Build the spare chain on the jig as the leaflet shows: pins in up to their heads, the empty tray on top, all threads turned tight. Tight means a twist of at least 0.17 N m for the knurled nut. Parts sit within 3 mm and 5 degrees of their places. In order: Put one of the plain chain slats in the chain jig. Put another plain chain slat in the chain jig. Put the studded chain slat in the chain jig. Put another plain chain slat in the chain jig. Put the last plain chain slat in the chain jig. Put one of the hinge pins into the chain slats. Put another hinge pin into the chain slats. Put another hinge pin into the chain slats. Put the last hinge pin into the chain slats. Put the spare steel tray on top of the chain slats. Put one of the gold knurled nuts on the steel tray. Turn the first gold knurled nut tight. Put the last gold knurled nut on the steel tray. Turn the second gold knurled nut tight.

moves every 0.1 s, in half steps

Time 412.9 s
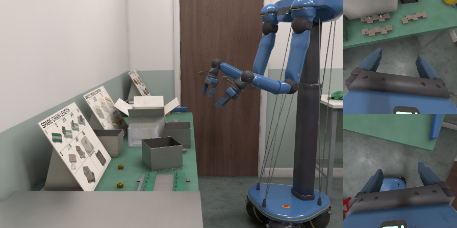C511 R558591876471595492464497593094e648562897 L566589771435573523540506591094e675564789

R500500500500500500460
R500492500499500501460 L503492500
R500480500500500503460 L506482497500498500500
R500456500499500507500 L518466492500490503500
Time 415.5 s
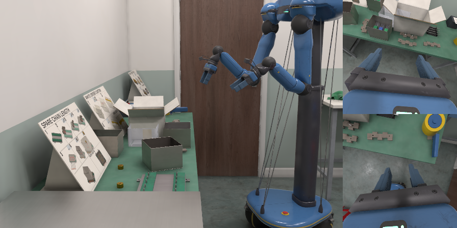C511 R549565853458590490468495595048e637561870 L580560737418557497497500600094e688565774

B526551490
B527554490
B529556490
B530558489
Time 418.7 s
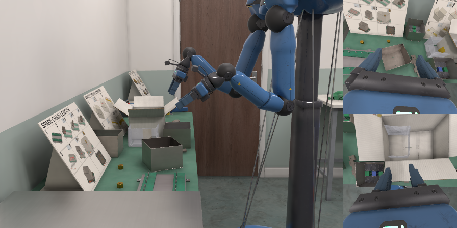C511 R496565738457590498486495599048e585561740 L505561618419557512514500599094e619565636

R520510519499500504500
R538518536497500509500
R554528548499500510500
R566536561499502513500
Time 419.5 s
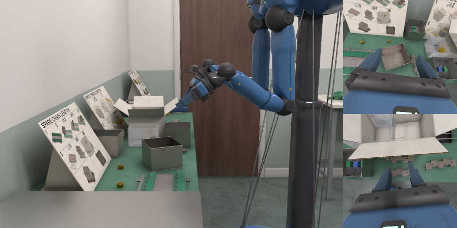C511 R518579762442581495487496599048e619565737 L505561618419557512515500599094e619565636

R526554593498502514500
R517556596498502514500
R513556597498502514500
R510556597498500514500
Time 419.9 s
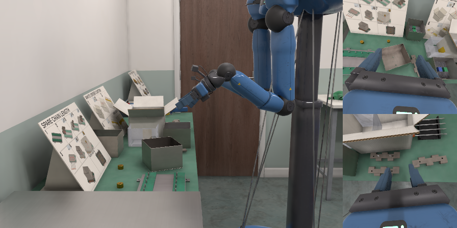C511 R522590780434575494488498599048e620565734 L505561618419557512515500599094e619565636

R503556596498500514500
R489554594499502513500
R473550590499502513500
R458550586498500514500
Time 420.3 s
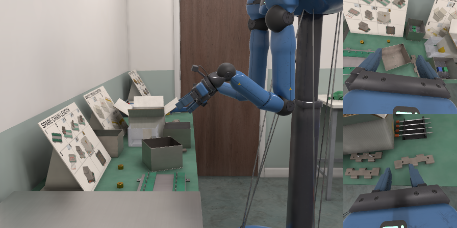C511 R521604804425566493489499599048e611565743 L505561618419557512515500599094e619565636

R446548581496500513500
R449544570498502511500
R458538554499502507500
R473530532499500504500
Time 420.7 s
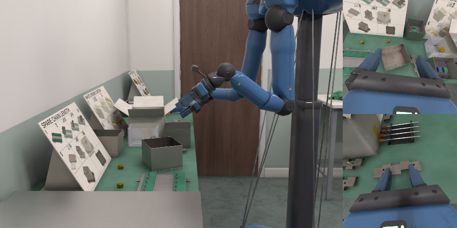C511 R511614819419558492490500599048e601562759 L505561619419558512515500599094e619565636

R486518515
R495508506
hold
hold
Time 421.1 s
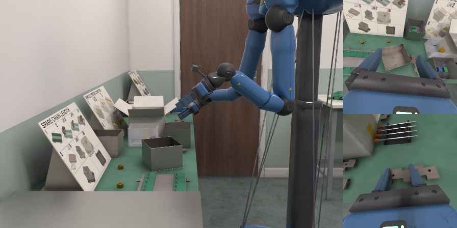C511 R509617822419558491490500599048e599561762 L505561618419557512515500599094e619565636

hold
R507488512
R516476526501502501500
R521472533501504501500
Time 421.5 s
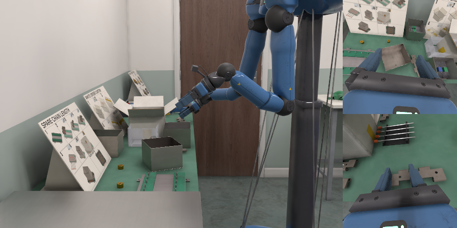C511 R511614825418557492490500600048e599561763 L505561618419557512515500599094e619565636

R521476530
R512484519
hold
hold
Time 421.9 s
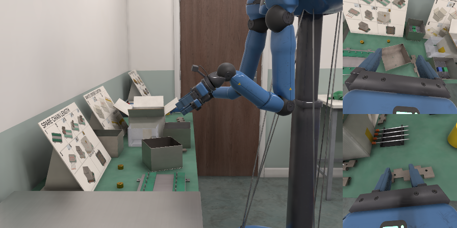C511 R514611829418557493491500600048e600561764 L505561619419557512515500599094e619565636

R500504503
R502510507499502501500
R505516513
R506524517
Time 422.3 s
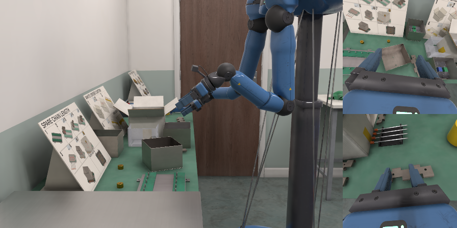C511 R514613830418557493492500600048e599560766 L505561618419557512515500599094e619565636

R506530520
R506532517
R505528510
R502522504
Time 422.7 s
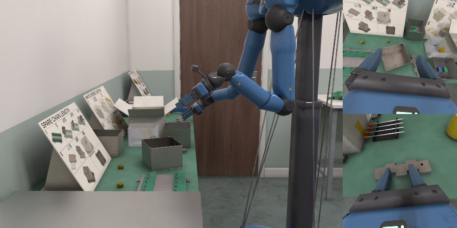C511 R515620834418557493492500600048e598558771 L505561619419557512515500599094e619565636

R501514501
R500508500
hold
R500500500
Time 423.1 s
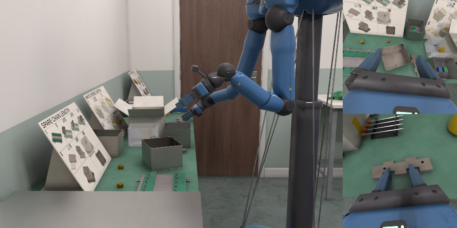C511 R515622834418557493492500600048e597558772 L505561618419557512515500599094e619565636

R500500500500502500460
R500500500500502500460
R500500500500500500460
hold
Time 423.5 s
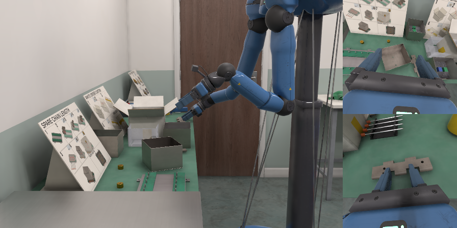C511 R515622834418557494493500600048e597558772 L505561618419557512515500599094e619565636

hold
R500498500500500500466
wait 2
R501500499
hold
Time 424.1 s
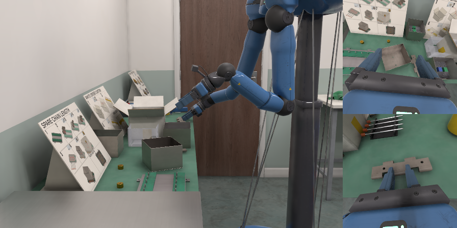C511 R515622834418557494493500600031e597558772 L505561618419557512515500599094e619565636

hold
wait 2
R500492500
R500480500
R500458500
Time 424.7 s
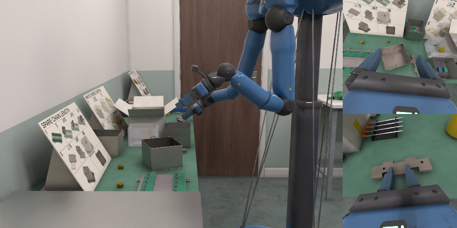C511 R515619834418557494493500600031e598558771 L505561619419557512515500599094e619565636

R500436500
R500414500
R500396500
R499388499
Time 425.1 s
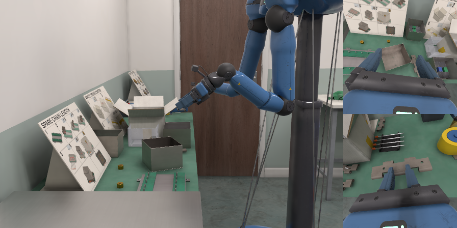C511 R515599834418557494493500600031e600560767 L505561618419557512514500599094e619565636

R499384499
R500382500
R499384501
R499396501
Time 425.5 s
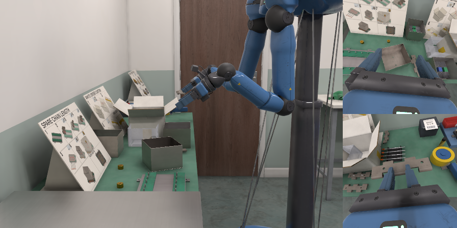C511 R515573834418557494493500600031e599560768 L505561618419557512514500599094e619565636

R500412500
R500436500
R499462501
R497482500
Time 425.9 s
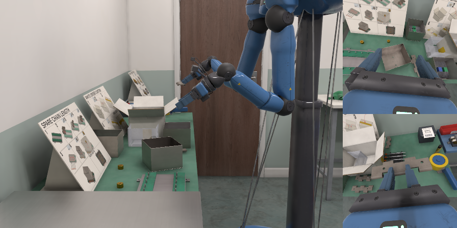C511 R515561834418557494493500600031e597558772 L505561618419557512515500599094e619565636

hold
hold
hold
B500502500
B501509500
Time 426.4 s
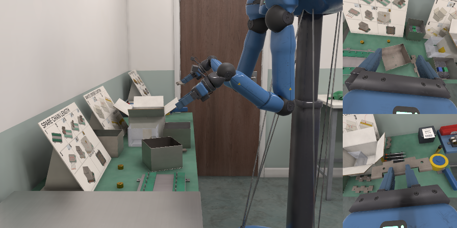C511 R515561834418557494493500600031e597558771 L505560618419557512514500599094e619565635

R501498499 B503519500
B505530500
B507539500
B508547500
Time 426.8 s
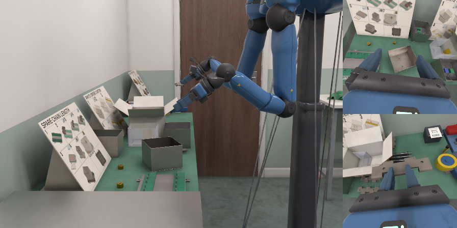C511 R513561822418557494493500600031e594558759 L503560607419557512514500599094e616565623

B509553501
B509559501
B510562500
B511564500
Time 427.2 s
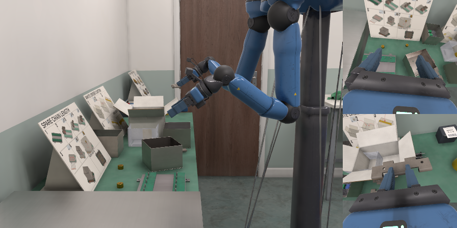C511 R506561792418557494493500600031e589558733 L497561577419557512514500599094e611565597

B511564500
B510563500
B510560501
B509557501
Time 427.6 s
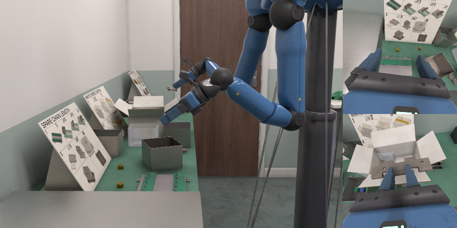C511 R500561764418557494492500600031e583558705 L491561548419557512514500599094e605565569

B508550500
B507543500
B506534500
B504525500
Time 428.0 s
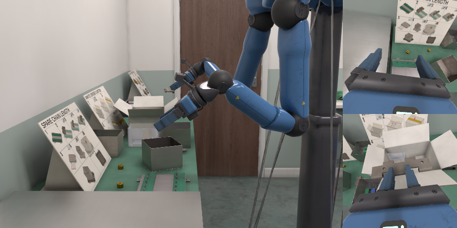C511 R497560745418557494492500600031e579558686 L488561530419557512514499599094e602565550

B502515500
hold
hold
hold
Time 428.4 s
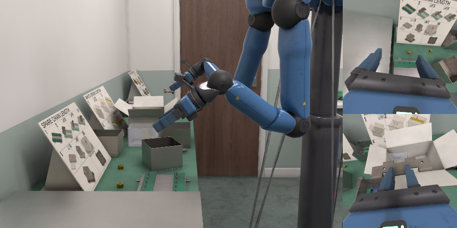C511 R496561744418557494492500600031e579558682 L488561529419557512514500599094e601565546

hold
hold
hold
hold
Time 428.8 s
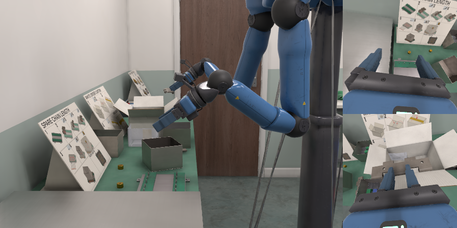C511 R496561744418557494492500600031e579558682 L487561528419557512514500599094e601565546

hold
hold
hold
R501492499
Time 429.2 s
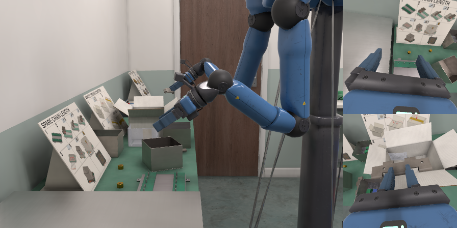C511 R497561744418557494492500600031e579558682 L488561529419557512514500599094e601565546

R500482492501498499500
R499480472503496497500
R498486449503492494500
R496500422504486493500
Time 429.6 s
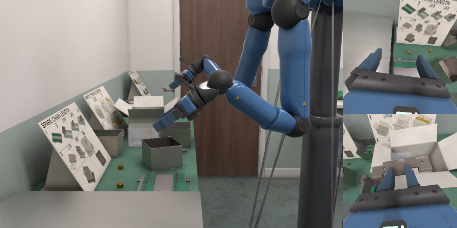C511 R496558738420559492489499599031e579559680 L487561529419557512514500599094e601565546

R495512403504480490500
R496520390504478490500
R496526384504478490500
R496528381504476490500
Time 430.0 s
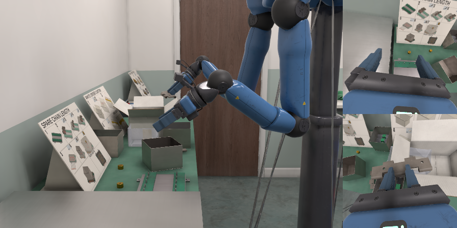C511 R495563711428566481471496596031e581562669 L487561529419558512514500599094e601565546

R498526383504476490500
R498526383503474491500
R496528384503474491500
R496526384501476493500
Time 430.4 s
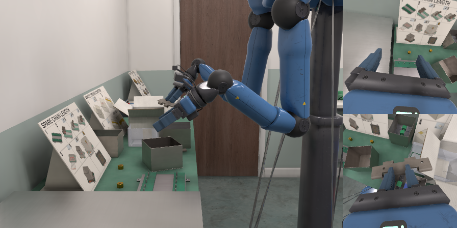C511 R494568688436572471456496589031e585564659 L488561528419557512514500599094e601565546

R496526384500476494500
R496526384500474494500
R498526383500474494500
R498526383498474496500
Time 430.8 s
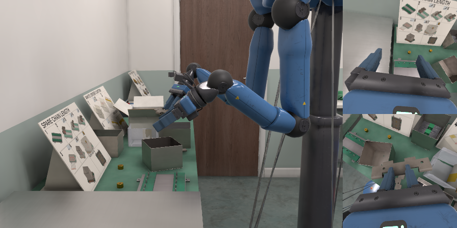C511 R493575658448575460437498578031e590565653 L488561528419557512514500599094e601565546

R496524384497474497500
R496524384496474499500
R496524384496474499500
R496524384496474499500
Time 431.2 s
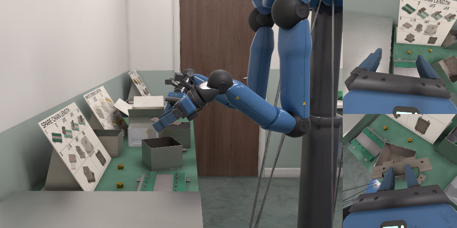C511 R493580635457575450425501566031e591565651 L488561529419557512514500599094e601565546

R495524383496476499500
R495524383494476500500
R495524383493474502500
R496524384490474502500
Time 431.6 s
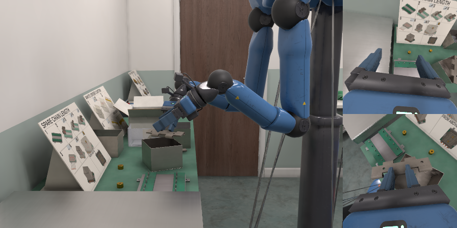C511 R492587606470573439412503547031e587565650 L488561528419557512514500599094e601565546

R496522384490476502500
R496522384492476503500
R495522383492476503500
R495522383489476503500
